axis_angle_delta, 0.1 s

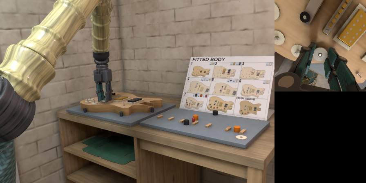R 784 26 969, 0 0 -100, 13 -99 0, 32. Camera -277 -815 1257, 84 51 -20, 50 -86 -6

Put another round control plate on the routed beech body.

position: 0.0 0.0 -1.0; rotation: -0.25 -0.74 -0.63 0.2; gripper: 0.0
